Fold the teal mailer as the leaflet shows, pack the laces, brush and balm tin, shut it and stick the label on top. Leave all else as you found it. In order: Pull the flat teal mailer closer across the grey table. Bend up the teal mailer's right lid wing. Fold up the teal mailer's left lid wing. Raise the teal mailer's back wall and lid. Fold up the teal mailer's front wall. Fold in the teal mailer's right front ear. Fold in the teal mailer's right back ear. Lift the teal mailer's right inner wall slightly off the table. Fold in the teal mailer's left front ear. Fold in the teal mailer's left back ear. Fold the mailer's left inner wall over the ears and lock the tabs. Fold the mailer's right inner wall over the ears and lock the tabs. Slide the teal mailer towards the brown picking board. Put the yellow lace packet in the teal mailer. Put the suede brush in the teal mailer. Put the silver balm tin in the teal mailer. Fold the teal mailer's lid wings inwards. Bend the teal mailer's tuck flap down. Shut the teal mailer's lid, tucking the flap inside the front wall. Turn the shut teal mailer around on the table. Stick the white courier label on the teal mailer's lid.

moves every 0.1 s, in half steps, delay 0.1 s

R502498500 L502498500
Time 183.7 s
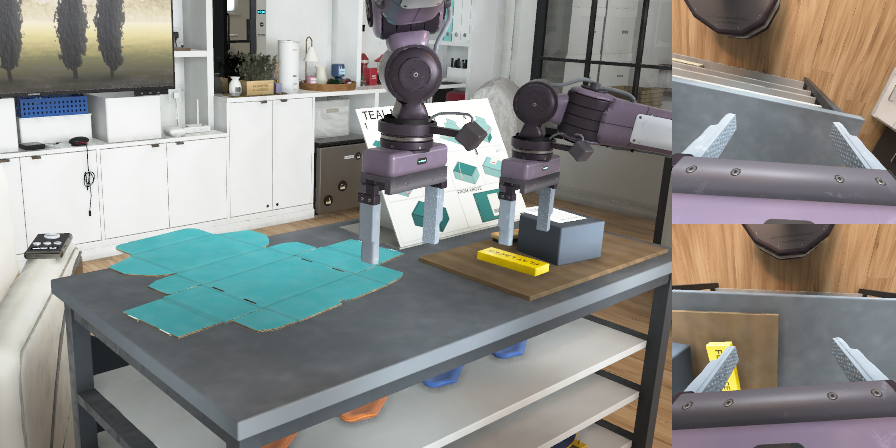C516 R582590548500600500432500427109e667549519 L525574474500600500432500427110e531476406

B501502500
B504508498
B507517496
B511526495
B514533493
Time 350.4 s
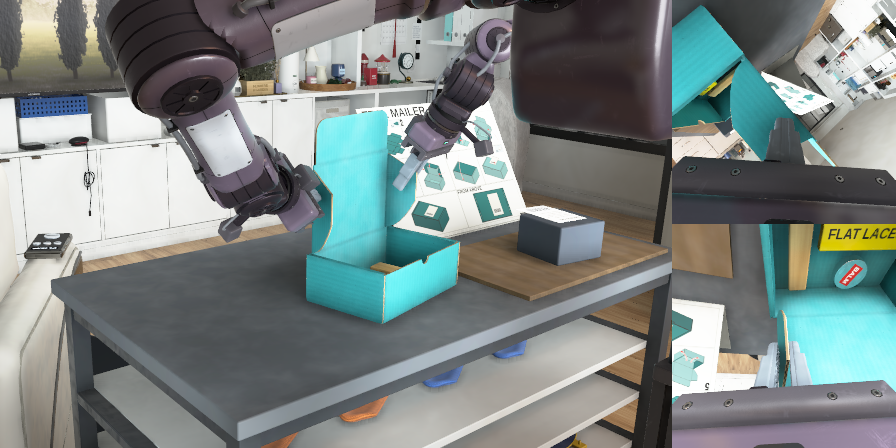C516 R533577579455585529445500416011e635496574 L496573537534529590444429544000e470511410

R502500498500500500497
hold
hold
R501500496500500500500 L504500499
R498500492500512502500 L516510499
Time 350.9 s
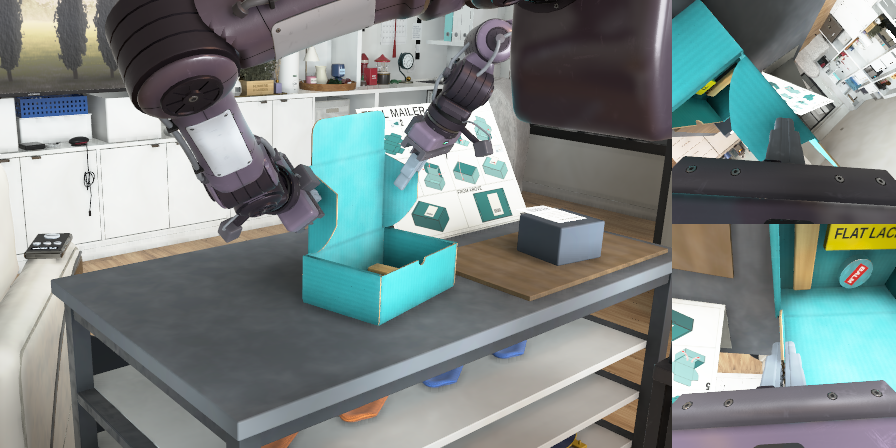C516 R533577579456585529445500417002e635496574 L496573537534529590444429544000e470511410

R499500486503524504500 L527522494
R505506483506518507500 L532526487
R512512481506506511500 L529520484
R521518481506500511500 L529516482
R525524481506498509500 L528518480
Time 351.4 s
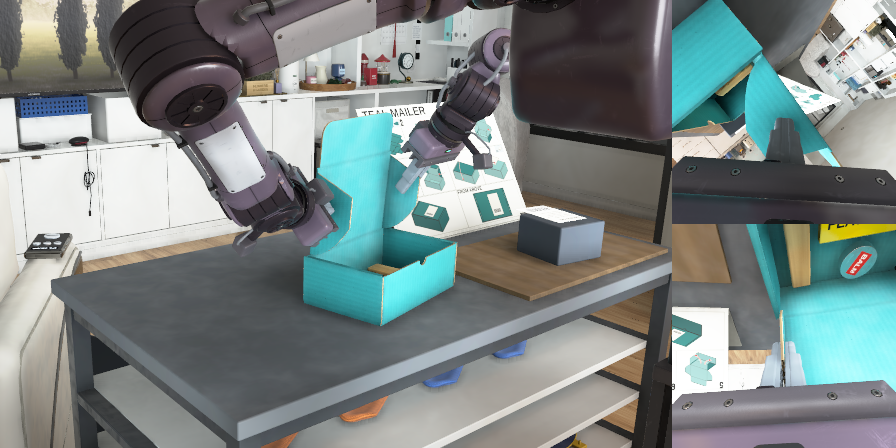C516 R534578576455580539435500424002e636498573 L501577535534528590444429543000e471513410

R525530481506498507500 L525522483
R523534481506498507500 L523524485
R521536483506498507500 L521526485
R517540484505498505500 L519528486
R516540487507498505500e496510499 L518530488
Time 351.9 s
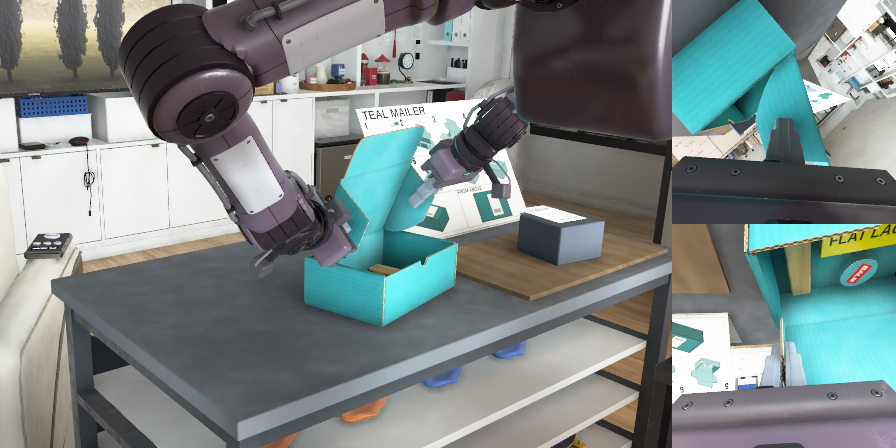C516 R539583572444570544435497424002e645501571 L508584529534528590444429544000e473516409

R512540489507498505500 L514528491
R507528494 L507518494
R505516497
R504510499 L502500500
hold
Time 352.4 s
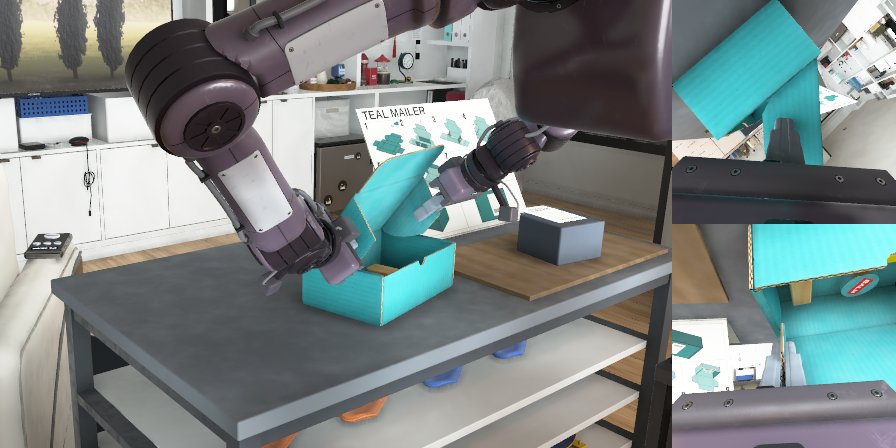C516 R541588570440566546436496423002e645503570 L510589528534529590444429544000e474519409

L499496496500502500540
L485478485505510493500
L474454475509516484500
L485434479510516480500
L507420486510518480500
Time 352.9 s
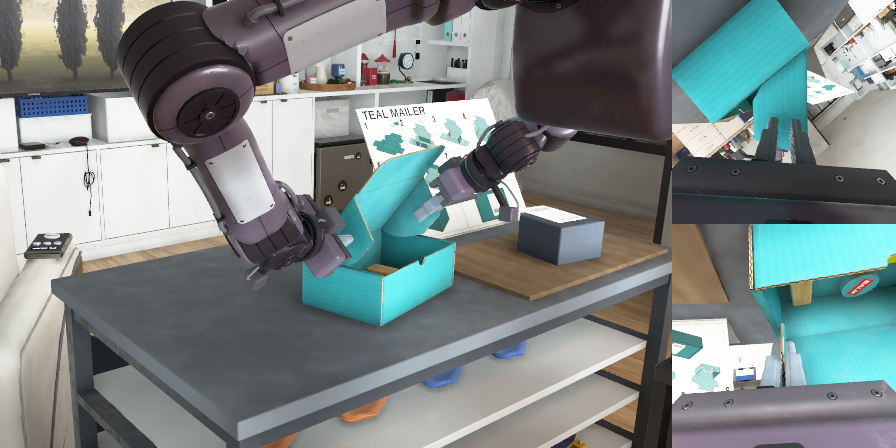C516 R541588570440566546436496423002e645503570 L507582524543522588442432545021e473516406

L521412492510518480500
L523414495510518480500
L530426506510518480500e494490509
L535442519510518481500
L543466538508510488500
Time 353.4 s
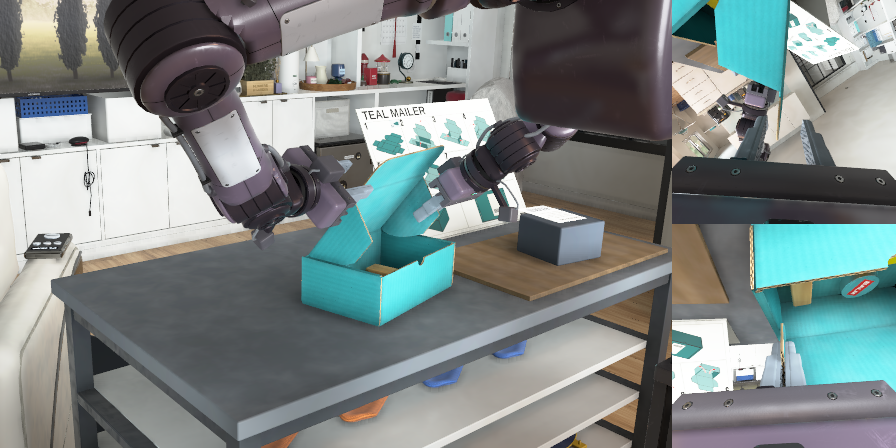C516 R541588570441566546436497423002e645503570 L513560524560504580438439550040e472510403

L545490548
L529498533
hold
L500500500
hold
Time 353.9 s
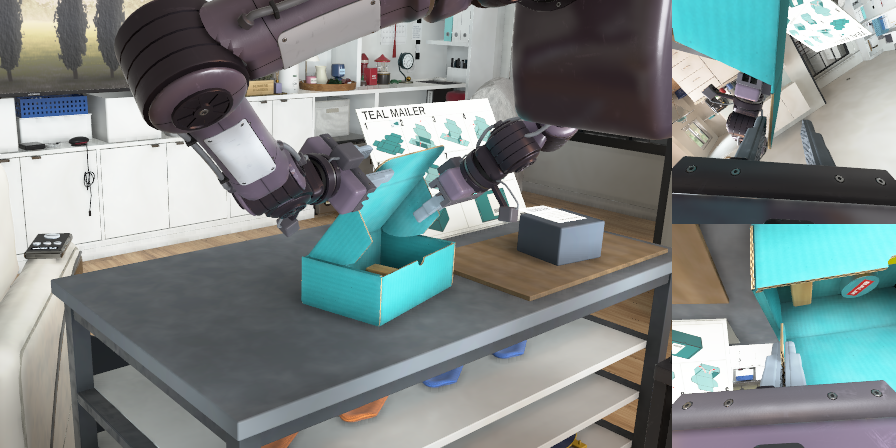C516 R541588570441566546436497423002e645503570 L520558532562500578437440550040e471514411

R504508499499502496518 L502500498500500500460
hold
hold
hold
hold
hold
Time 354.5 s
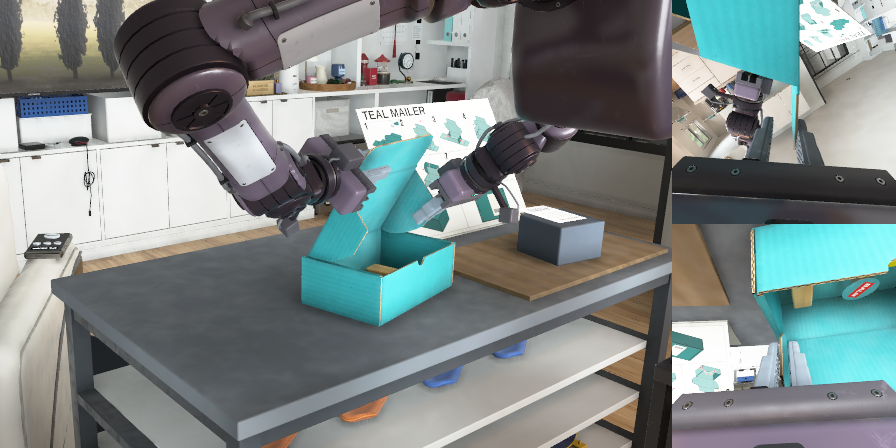C516 R541590570441567546436497423017e644503570 L520558532562500579437440550017e471514411

L502500498
hold
R505496497
R518480486
R532464475500498498500
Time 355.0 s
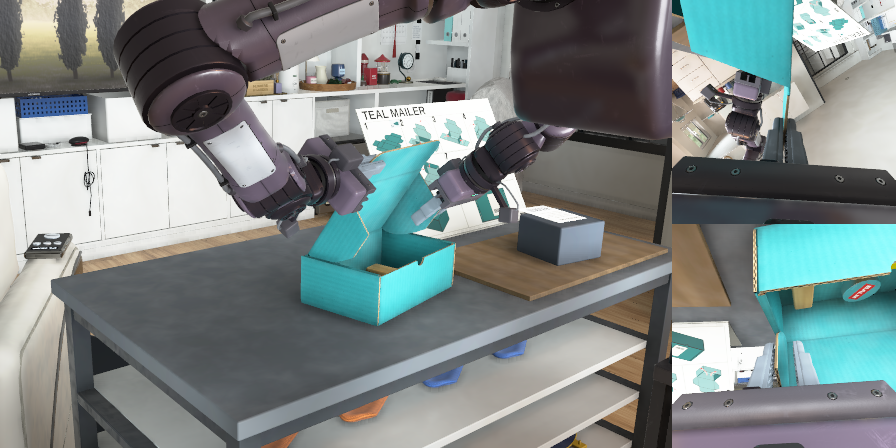C516 R541589570442567546436497423020e644503570 L520558532562499579436441549002e471515410

R538460468492496491500
R541466471486490482500
R546480507490480482500
R546496546498472488500
R529502559500466492500
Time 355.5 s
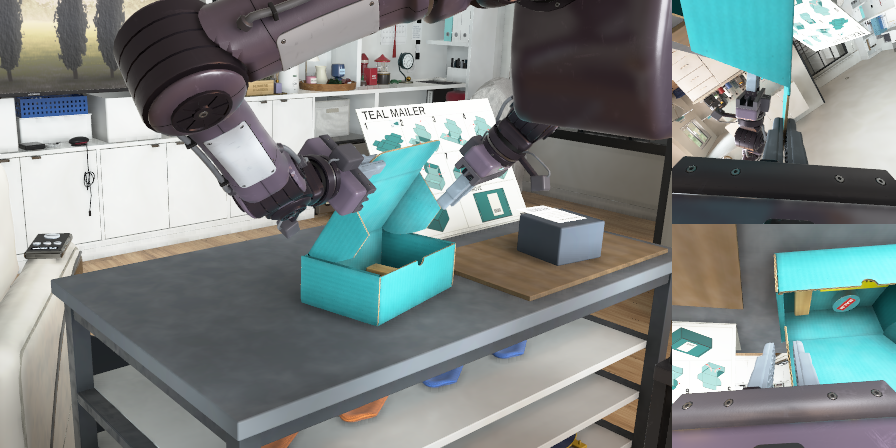C516 R553581567445576535445499417020e657496567 L520558532562499579436441549002e471515410

R508504558501466494500 L502498500498502502500
R478504554501466494500
R453506551503466493500e446498528
R440508547502466491500e428494536
R436508548502466491500
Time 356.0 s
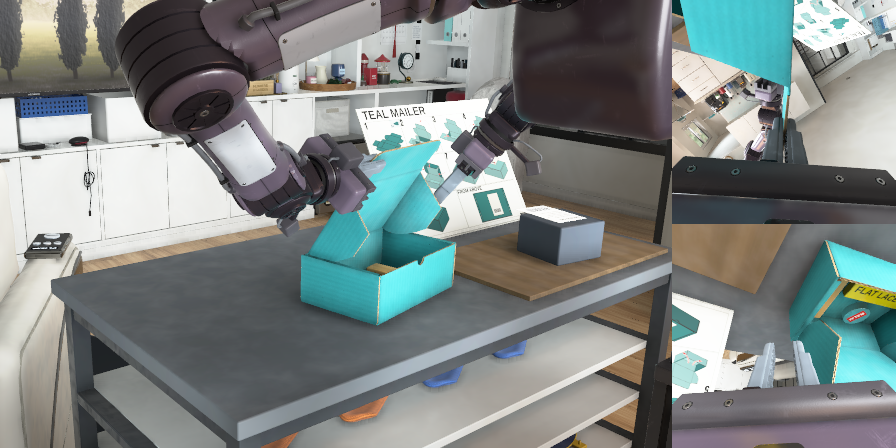C516 R550583581442579519472502404020e658493567 L520558532562499578437440550002e471515411

R438508548503466493500
R442508545503466493500
R441508541501466494500
R439510531501466494500 L505502495500500502500
R438514507503466493500 L519510486504496507500
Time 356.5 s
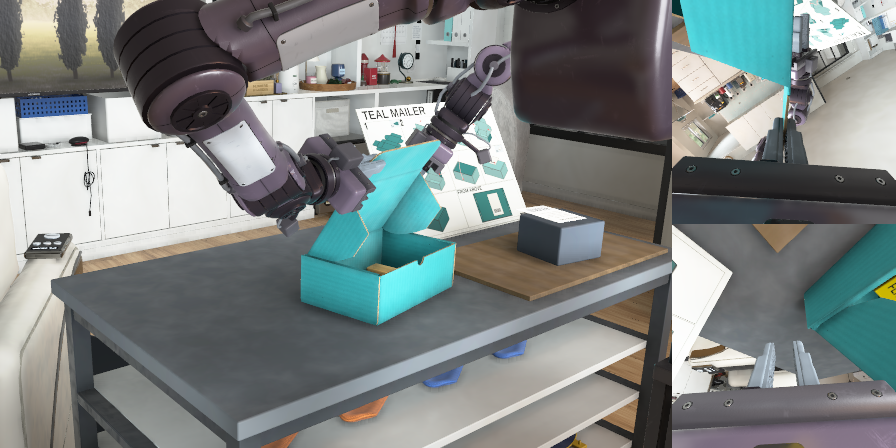C516 R531586596445583499508504400020e636493574 L520558532562499578437440549002e471515410

R441520484503468493500e404502500 L534518479507494513500
R442524465503468493500 L532520479509496514500
R444526455503466493500 L523518483507500513500
R446528446503466493500 L516516488507502513500
R447528444503466493500 L514518489507500513500
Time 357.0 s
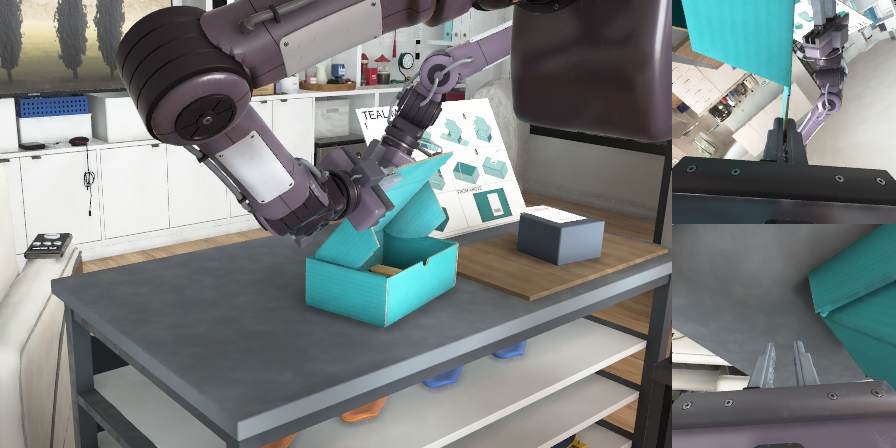C516 R514593589453587484541505409020e611494573 L527562528559499581442430542002e473516409

R456526438503466493500 L514518489507500513500
R463524430503466493500 L514520489507500513500
R468524427503468493500 L514520489506500511500
R468524427501468494500 L512518489504500511500
R468524427501466494500 L507512494
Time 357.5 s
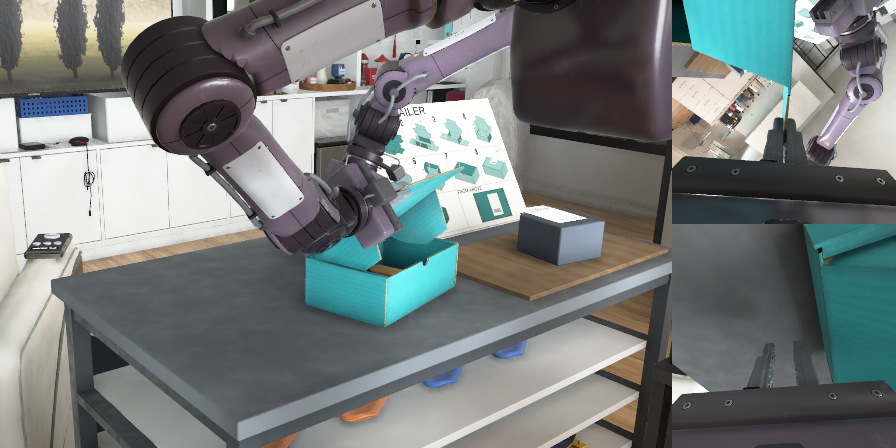C516 R502600570466590472568503427020e590498565 L530567525559499580450421536002e473518409

R471522428503468493500 L504506497501500506500
R481520437501480496500 L504508497507500513500e496498511
R491518449 L507512496515500523500
R502512471 L509514496518500529500
R508506488 L509514496520500528500
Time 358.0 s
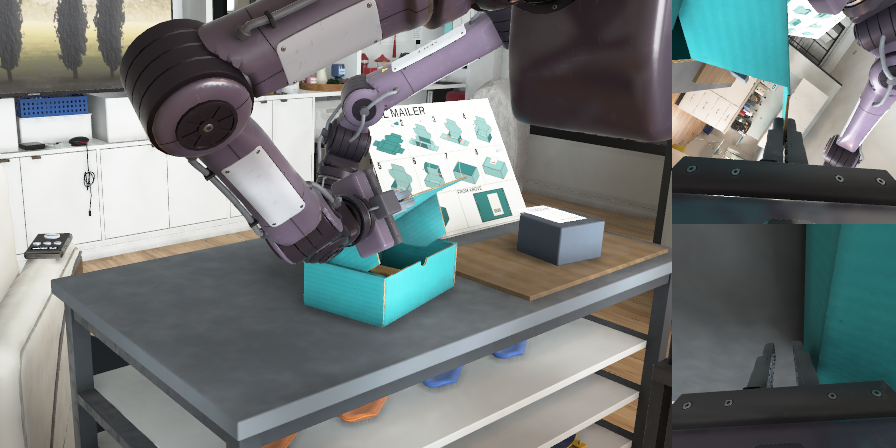C516 R496606553476591467581500441020e576502555 L531570524560499580461412528002e473519410

L508514498521500530500
L506512499521498530500
L504512499521498530500
L504516497521500530500
L504516499521500530500
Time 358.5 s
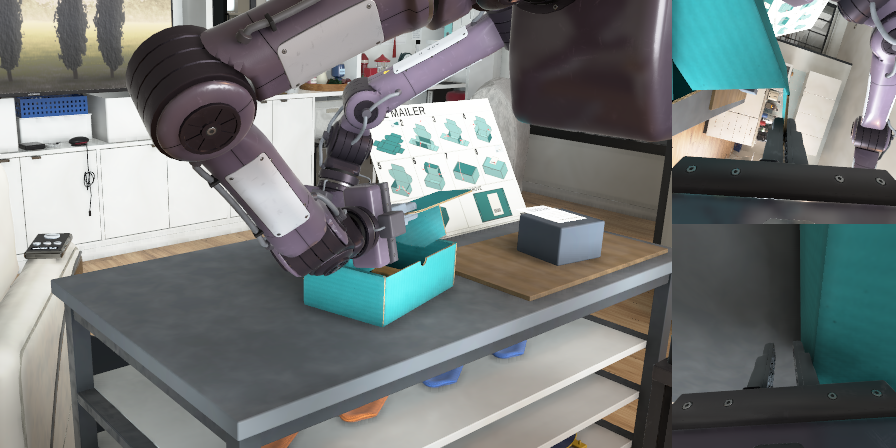C516 R496607553476591467581500441020e577502555 L533574523560500580486401510002e473520412

L502516500520500528500
L502514502520498528500
L500516502522498528500
L498516502523500530500
L496516503520500528500
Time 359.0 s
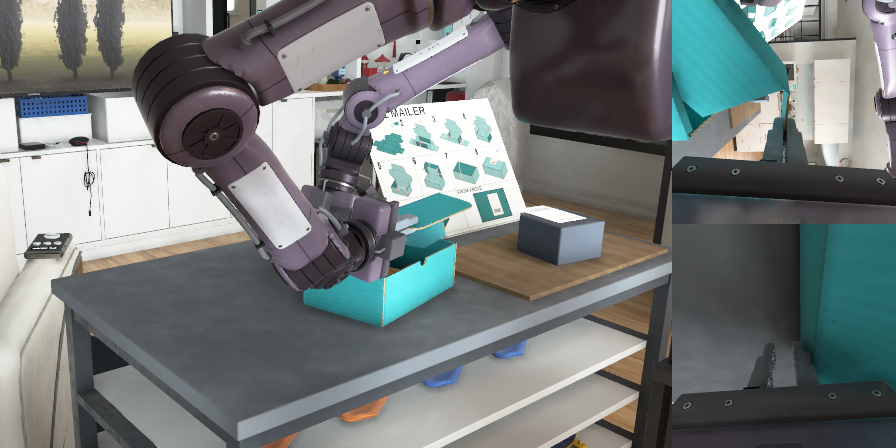C516 R496607553476591467581500441020e577502555 L533578523560500580510401492002e474522414

L497514505520498528500e500504520
L495514505522498528500
L495514507522498528500
L493514508520498527500
L491514508520500527500
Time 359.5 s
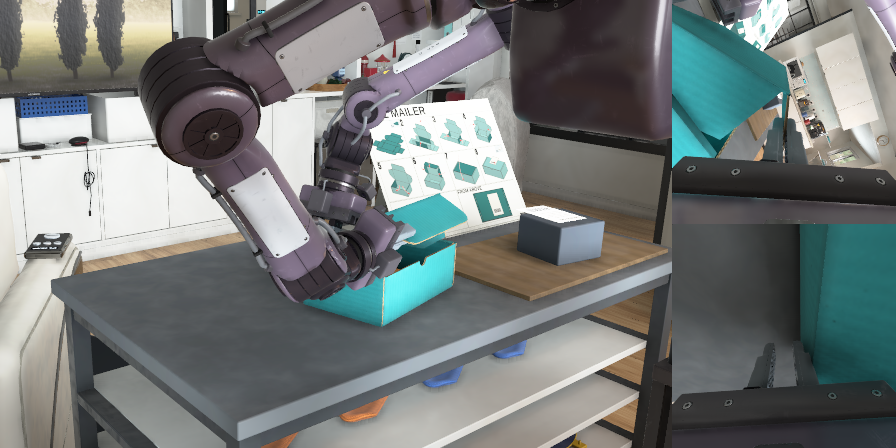C516 R496607553475591467581500441019e577502555 L532582523560500580537411473002e474523418

L491514508522500526500
L491512508522498526500
L490510510519498525500
L493506508513498514500
hold
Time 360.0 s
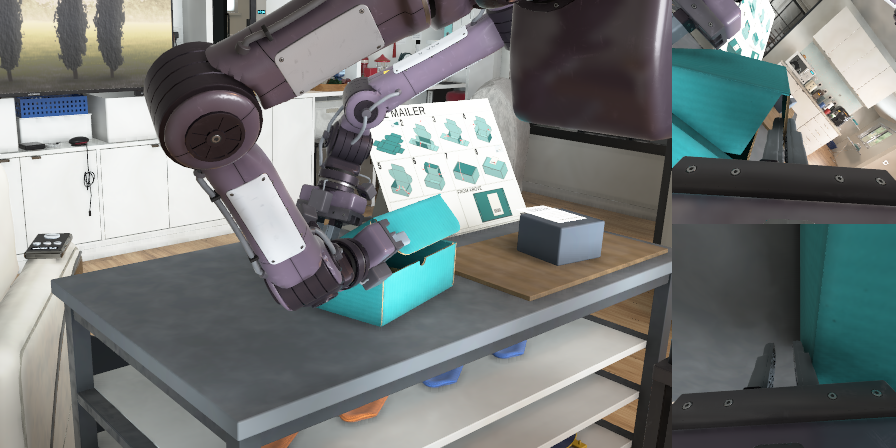C516 R496607554475591467580501441019e576502555 L530586525560501580559432457002e474524421

R507500494
hold
R507500494500500500480 L498500502500498498510
hold
hold
hold
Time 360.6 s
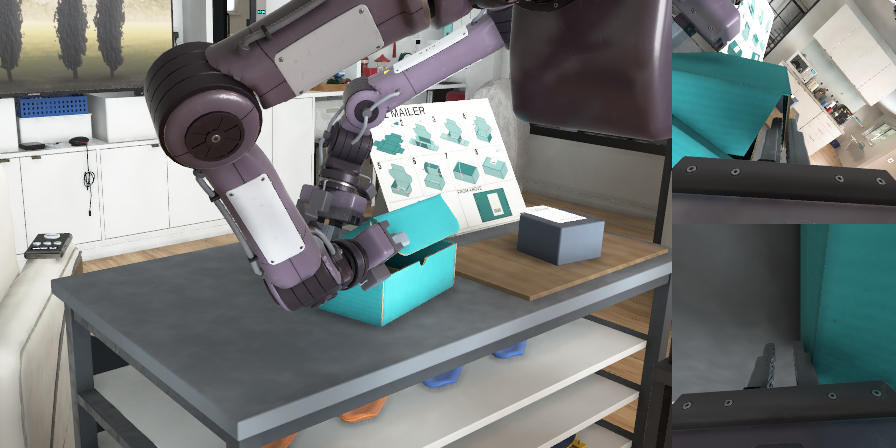C516 R496607553475591467581501441019e577502555 L529586525560501580560433456012e474524422

hold
hold
L506500499500500498500
L516510490496500493500
L529518482491500488500
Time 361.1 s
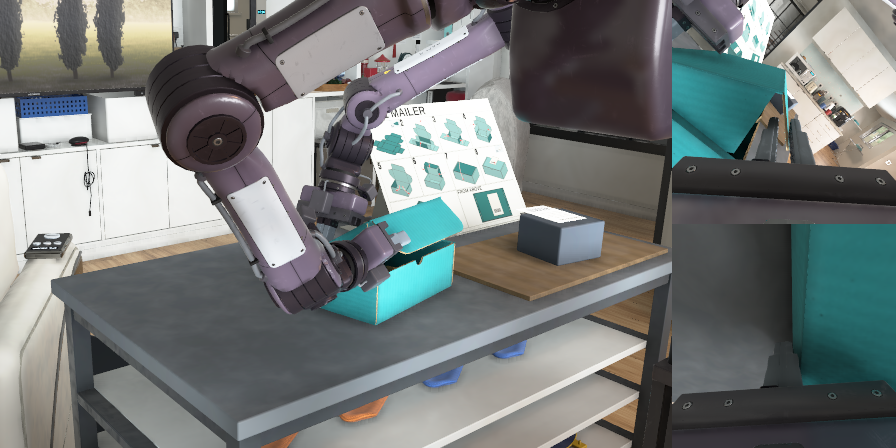C516 R496607553475591467581500441000e577502555 L530586525559500580558431457012e474524422

L536516476486500482500
L540508475484500481500
L539490484494502499500
L536472497506506519500
L537464502510508531500
